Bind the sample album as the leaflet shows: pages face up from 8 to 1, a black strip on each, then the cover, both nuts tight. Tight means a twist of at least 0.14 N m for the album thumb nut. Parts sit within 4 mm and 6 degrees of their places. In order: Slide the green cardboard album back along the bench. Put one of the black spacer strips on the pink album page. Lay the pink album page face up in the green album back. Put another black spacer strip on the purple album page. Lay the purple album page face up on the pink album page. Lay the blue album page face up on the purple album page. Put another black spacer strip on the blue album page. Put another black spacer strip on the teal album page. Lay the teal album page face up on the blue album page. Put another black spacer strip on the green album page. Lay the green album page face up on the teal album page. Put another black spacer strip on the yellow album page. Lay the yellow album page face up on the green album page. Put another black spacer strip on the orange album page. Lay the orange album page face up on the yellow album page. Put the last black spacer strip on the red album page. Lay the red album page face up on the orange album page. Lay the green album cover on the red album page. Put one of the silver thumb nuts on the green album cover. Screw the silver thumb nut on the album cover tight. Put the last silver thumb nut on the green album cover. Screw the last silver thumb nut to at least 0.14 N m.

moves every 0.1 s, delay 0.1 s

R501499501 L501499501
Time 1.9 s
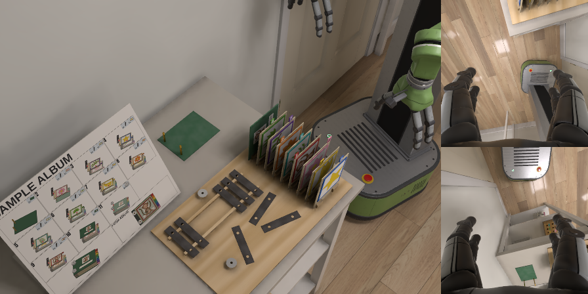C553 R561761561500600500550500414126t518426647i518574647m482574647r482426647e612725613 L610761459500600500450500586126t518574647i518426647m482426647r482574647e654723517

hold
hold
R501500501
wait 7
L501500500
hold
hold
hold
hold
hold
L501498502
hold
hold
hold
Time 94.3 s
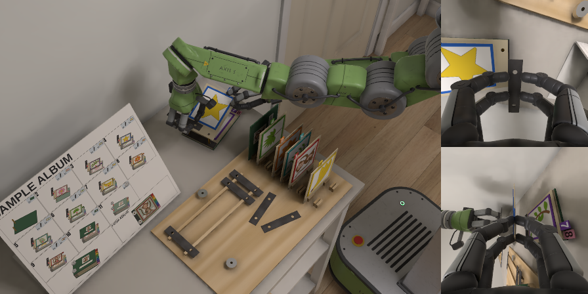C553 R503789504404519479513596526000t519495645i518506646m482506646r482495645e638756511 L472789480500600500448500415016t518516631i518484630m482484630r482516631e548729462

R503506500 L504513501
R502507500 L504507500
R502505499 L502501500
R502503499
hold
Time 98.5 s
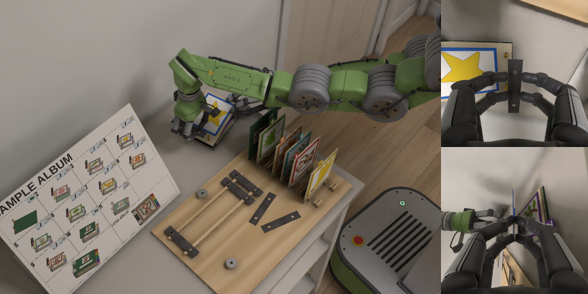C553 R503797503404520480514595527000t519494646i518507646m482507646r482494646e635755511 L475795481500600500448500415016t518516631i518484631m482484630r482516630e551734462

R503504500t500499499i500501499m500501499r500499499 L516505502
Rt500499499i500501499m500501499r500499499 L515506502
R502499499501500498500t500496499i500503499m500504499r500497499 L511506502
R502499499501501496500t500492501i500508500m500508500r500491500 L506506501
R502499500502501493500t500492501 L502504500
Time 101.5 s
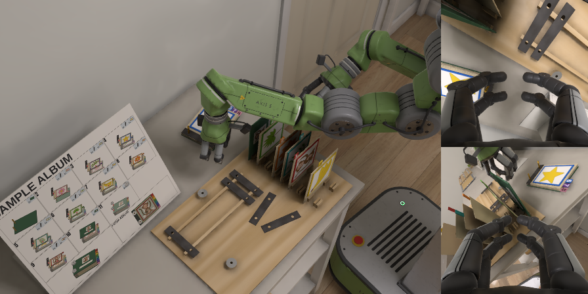C553 R554779485429555456479544587007t519488646i518512647m482512646r482488646e670775509 L493791457499600500477500403023t518520631i518480631m482481631r482520631e568743451

R510492485512483503500 L534507455499481499500
R510493485512484503500 L536509456499481499500
R509492486512484503500 L537509456500481499500
R508492486512484503500 L538508456500481499500
R508493486512484503500 L537507457500482499500
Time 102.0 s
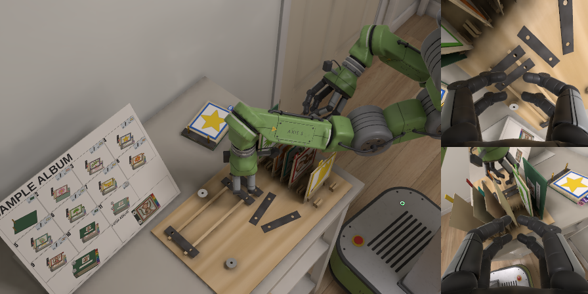C553 R558776477440562449452523585007t519488646i518512647m482512646r482488646e665773508 L510795434499600500510500400023t518520631i518480631m482481631r482520631e584749442

R508493486512485503500 L536507459500482499500
R507493488511486502500 L533506463500484500500
R506494490509488502500 L529504469499486500500
R505495492507491501500 L522503476499489499500
R504497495505494501500 L515502483499492499500
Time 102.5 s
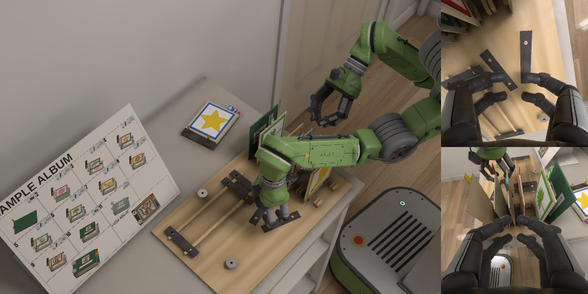C553 R562773471449569448432505573007t519488646i518512647m482512646r482488646e659771506 L526798415499600500537501407023t518520631i518480631m482481631r482520631e598751439

R502498497503496501500 L509501490
R502499498 L506500495500498500500
hold
hold
hold
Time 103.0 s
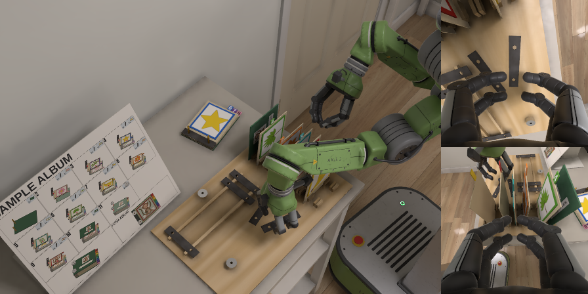C553 R562773470451571449429502570007t519488646i518512647m482512646r482488646e658770505 L529799411499600500543500410023t518520631i518480631m482481631r482520631e600752438

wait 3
L501499500
R501500500 L500499500
R500500500
hold
R501500500
hold
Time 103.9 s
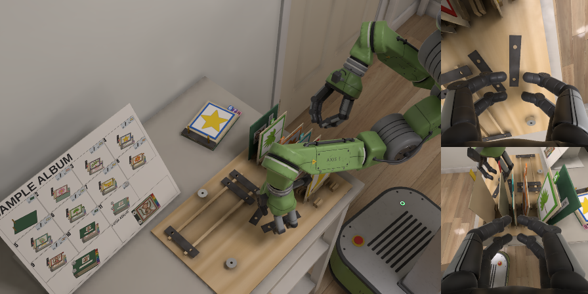C553 R562773470451571449429502570007t519488646i518512647m482512646r482488646e658770505 L529799411500600500543500410023t518520631i518480631m482481631r482520631e600752438

hold
Re500500499 Le501494500
Re500500499 Le502487501
Re500500499 Le502482501
Re500500499 Le502481501
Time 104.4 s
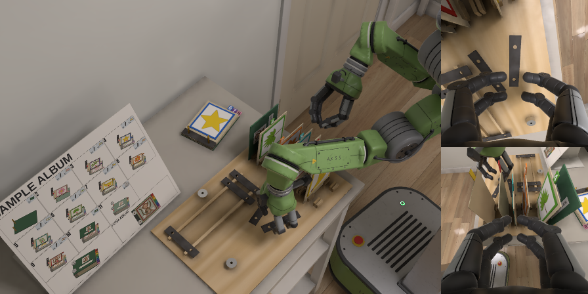C553 R562773470451571449429502570007t519488646i518512647m482512646r482488646e658770505 L529799411500600500543500410023t518520631i518480631m482481631r482520631e600747439

Re500500499 Le502480501
Re500500499 Le501483501
hold
hold
hold
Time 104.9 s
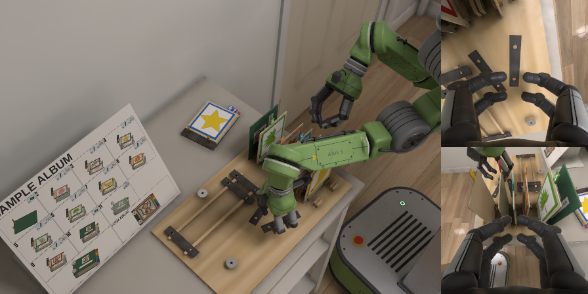C553 R562773470451571449429502570007t519488646i518512647m482512646r482488646e658770505 L529799411500600500543500410023t518520631i518480631m482481631r482520631e601741439

R499498498
R497497495 L501500500
R493496490 L501502500
R489495486 L501506500
R486496485e492496496 L500512500e498511500
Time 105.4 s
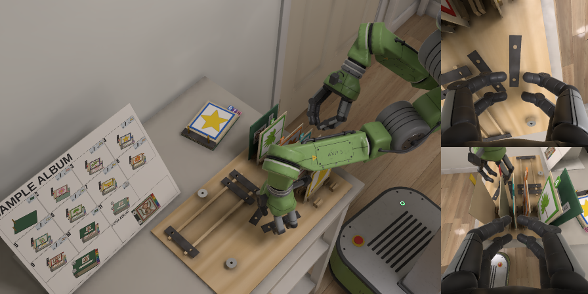C553 R559772467451571449429502570007t519488646i518512647m482512646r482488646e656769505 L529800411500600500543500410023t518520631i518480631m482481631r482520631e601741439

R487498485500499500500e494497496 L499517500e497517499
R490501488e495497497 L499519500e498518499
R493503491 L500517500e499512500
R496505494e497499498 L501512500e499508500
R498504496t500502500i500497500m500498500r500502500 L502507500t500497500i500503500m500503500r500497500
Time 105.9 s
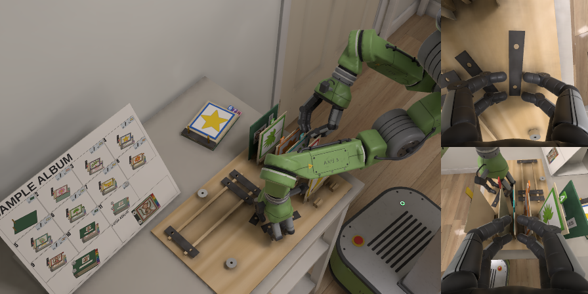C553 R553773461452571448428502569007t519488646i518512647m482512646r482488646e651766502 L528808411500600500543500410023t518520631i518480631m482481631r482520631e600748439

R500502498t500504500i500495500m500496500r500504500 L502503500t500494500i500505500m500505500r500495500
R500502499t500504500i500494499m500495500 L502502500i500505500m500505500r500495500
R500501499t500504500i500494499m500495500r500504500 Li500504500m500504500r500496500
Ri500499500m500501500r500504500 Lt500500498i500503498m500503498r500498498
Rt500505498i500492497m500491496r500507497 Lt500498498i500506497m500506497r500495497
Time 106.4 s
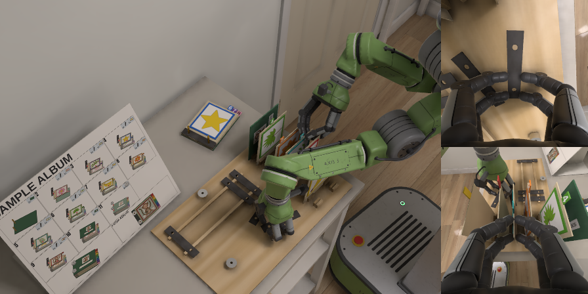C553 R553774460452571448428502569000t519492647i518507647m482509647r482492646e650766501 L528809411499600500543500410016t518516631i518483631m482484631r482516631e601749439

Rt499518490i500474484m500473484r500525485 Lt500497497i500508496m500508496r500493496
R501499499t499528481i500459469m500459469r500538471 Lt500496498m500508496r500492496
R501497499t500531477i500457463m500456464r500541466 L501498499
R502493500t500530478i500457465m500457465r500540468 L501494499
R503486501 L500486500
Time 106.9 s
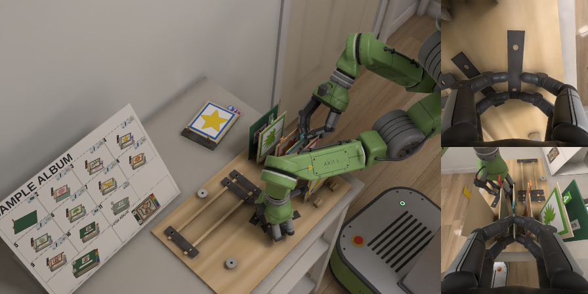C553 R552774460452571448428502569000t519495645i518506645m482507646r482495645e650766501 L528809411500600500543500410016t518516630i518484630m482484630r482516630e601749439

R506482504 L499479503500498500500
R514484513 L492478510500493500500e490494499
R522488522 L483481518500487499500e484496500
R528494529e508503506 L476484523500483500500e479492500
R531497532 L474486524500481500500
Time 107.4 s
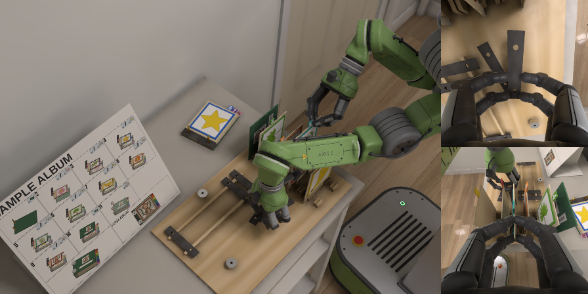C553 R559767466451571449428501570000t519495645i518506646m482506645r482495645e651766503 L523800416500600500554500416016t518516630i518484630m482484630r482516630e597746439

R532500534499501500500 L475487523500481500500
R531499535498502500500 L477486522500481500500
R526500537496503499500 L480488521500481501500
R521500539494505498500 L482489518500480501500
R514501542491508498500 L485491515501480501500
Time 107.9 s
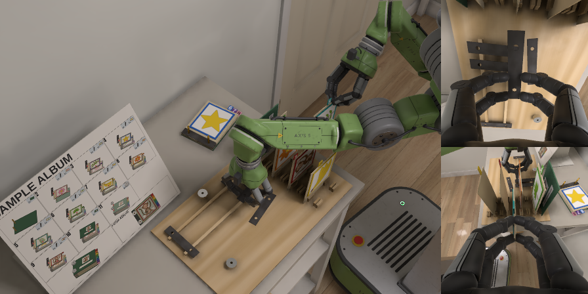C553 R573766484450569448431505572000t519495645i518506645m482506645r482495645e663772510 L510794428501600499579499439016t518516630i518484630m482484630r482516630e587740440

R509502543488510498500 L488493513501481501500
R504504542487512498500 L491495510500481501500
R499504539486512498500 L494495507500481500500e493498502
R493504533486512499500e503502506 L497496505500481500500e494502501
R487504528486513499500e503499506 L498497504500481501500e496502501
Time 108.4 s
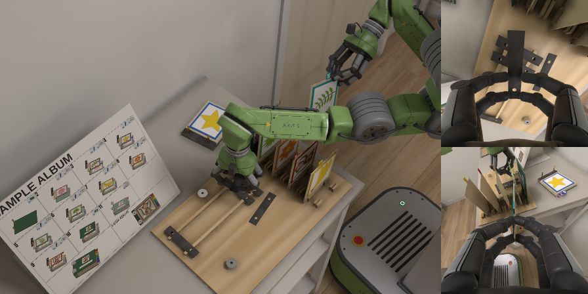C553 R575768505441558444446524581000t519495645i518506646m482506645r482495645e670775516 L505792433501600499595499470016t518516630i518484630m482484630r482516630e581736441

R479505520487513498500 L499497503500481501500
R474507514486513498500 L500498502500481500500
R468508510486513499500 L500498503500481500500
R465508507486514499500 L498497504500481500500
R463508504487514499500e495498500 L497496506500481500500e495498502
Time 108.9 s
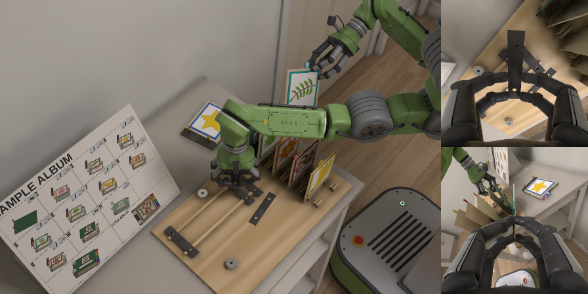C553 R561771514431546445465546582000t519495645i518506646m482506645r482495645e669774519 L504791435500600499600500504016t518516630i518484630m482484630r482516630e580735442

R462508503487513499500e496498499 L495494508500480500500e493501502
R462508502486513499500 L493493512500480501500
R462508502486513498500 L490490516500481501500
R464507501486513498500 L487489520500481500500
R465507499486514499500 L484486523500481500500
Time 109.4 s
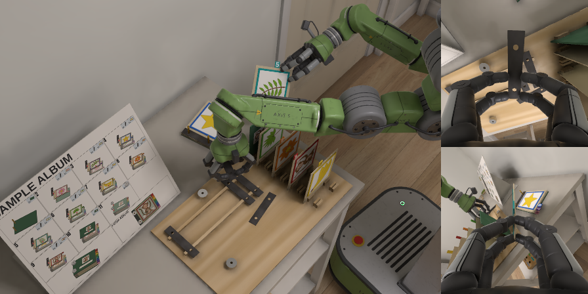C553 R541775516420536451485567573000t519495645i518506646m482506645r482495645e662771520 L499788441500600499592500538016t518516630i518484630m482484630r482516630e577733444

R467508497486514499500 L481484527500481500500
R468508495487514499500t500529480i500457464r500539469e492496497 L479482531501481501500e476490512
R470507492487513498500e485493494 L478482533501481501500e474494513
R472507490486513498500e490494496 L477482533500481501500e473493515
R474507489486513499500e492495495 L478482531500483501500e473489515
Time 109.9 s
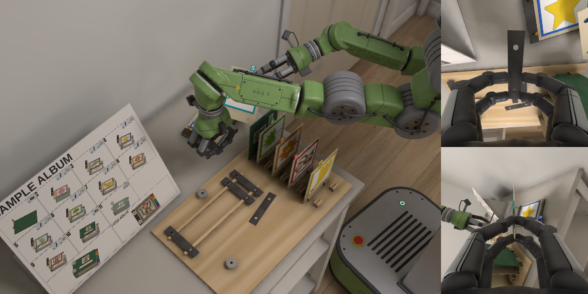C553 R523779515411528463502583556000t519495645i518506645m482506645r482495645e654768518 L488780457501600500574499567016t518516630i518484630m482484630r482516630e566727449

R475508489487513499500e485491492 L481484528500485501500e476489514
R477505488488511499500e484489492 L485485523500487501500e480491512
R480505488489510499500e484489492 L488488519501490501500e484491510
R485505490491509499500e486492493 L492492513501493501500e488492507
R488503492493507499500e488492494 L495493509500495501500e492493505
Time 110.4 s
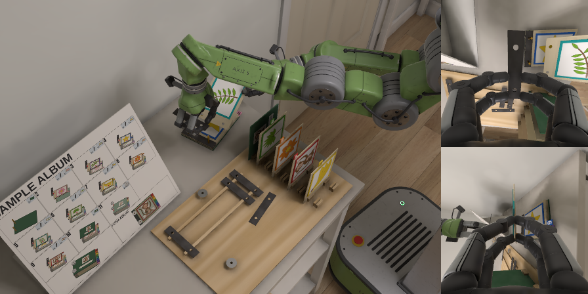C553 R510783511406523476513593534000t519495645i518506645m482506645r482495645e647763515 L479773469501600500556500583016t518516630i518484630m482484630r482516630e555721456

R492501494495505499500e490493496
R495501496496503500500e492495497 L501498502500499500500
R498499497498502500500e495496498
R500500498e497498499
hold
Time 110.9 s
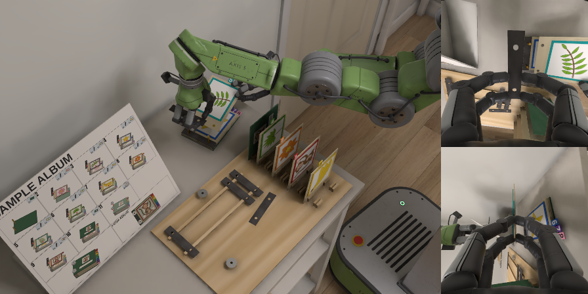C553 R507785509404522481517595526000t519495645i518506645m482506645r482495645e643761513 L478772471501600500553500585016t518516630i518484630m482484630r482516630e553719457

hold
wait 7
R502497500
hold
hold
hold
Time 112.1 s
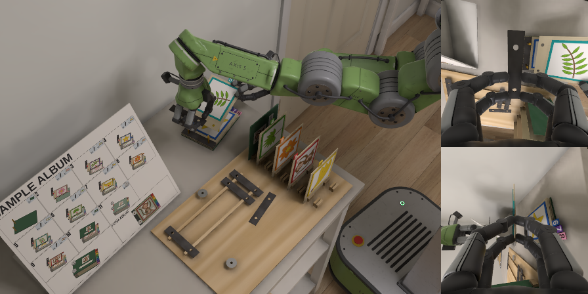C553 R506784509404522481517595527000t519495645i518506645m482506645r482495645e643761513 L478772471501600500553500585016t518516630i518484630m482484630r482516630e553719457

R500500497499500502500 L502501500
R498502494499499503500 L502503501
R496505491499499503500e495496500 L502509502e498509502
R494505490499499503500e488491498 L501515504
R494505490e488490497 L502523506
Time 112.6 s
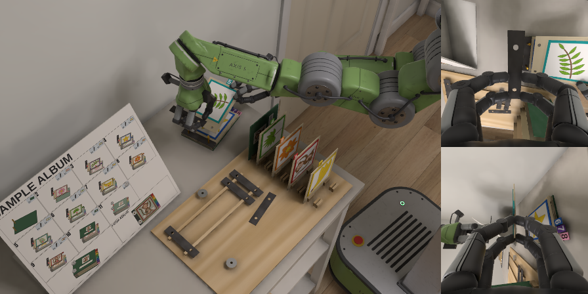C553 R505786506404519479513596526000t519495645i518506645m482506645r482495645e640759512 L478775472501600500553500585016t518516630i518484630m482484630r482516630e553722458

R496504492 L501526508
R500506495 L502530508499500501500
R501505498 L502529508
R502505500i500457463r500539470 L503525507
R503506500 L502519506
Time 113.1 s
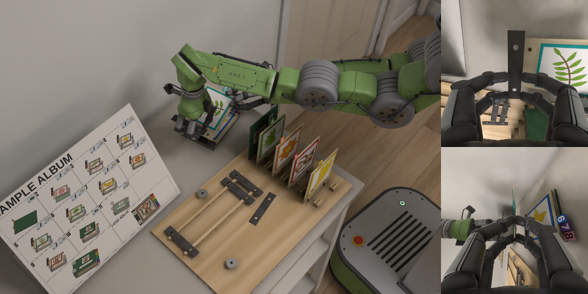C553 R502789503404518479512596525000t519495645i518506645m482506645r482495645e638757511 L478789475501600499553501585016t518516630i518484630m482484630r482516630e553728459

R502507499 L502511503
R502508499 L502506501
R502504500
R503502500 L502500500500499500500
R502499500
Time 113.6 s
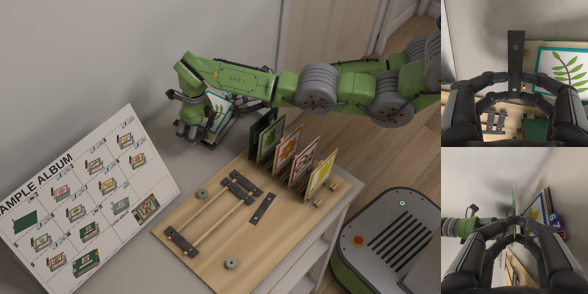C553 R503793503404518479512596525000t519495645i518506645m482506645r482495645e636756511 L478795477500600499553501585016t518516630i518484630m482484630r482516630e553731460

hold
L502498500
hold
Rt500523486i500464474m500466476r500531479
R502500500t500508496i500486493m500487494r500512494 L503500501
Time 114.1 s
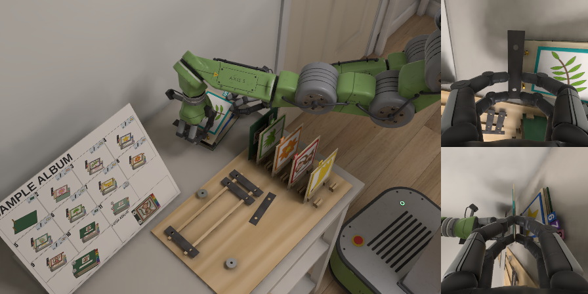C553 R503794503404518479512596525000t519495645i518506645m482506645r482495645e636756511 L478795477501600499553501585016t518516630i518484630m482484630r482516630e553730460

R502503500t500499500i500500501m500500501r500500501 L506501502
R502505500t500499500i500501500m500501500r500499500 L510504504499501501500
R502505500t500499499i500501499m500501499r500499499 L512506505
Rt500499499i500501499m500501499r500499499 L512507506499500501500
R503500500500500499500t500495500i500506500m500506500r500495500 L510506505
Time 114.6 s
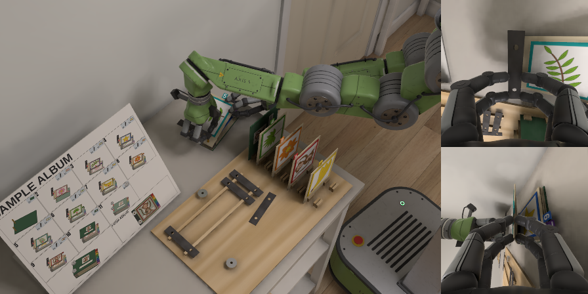C553 R502796503404518479512596525001t519492645i518508646m482509646r482492645e634754512 L481797479500600498553502585016t518516630i518484630m482484630r482516630e556733461

R503500499500500497500t500492501i500509500m500509500r500491501 L507506503
R503500499501500495500m500507500 L503506500
R502499500502501493500 L502505499
R502500500503502491500i500501501m500501501 L501504499
R502499501503502490500 L501503500
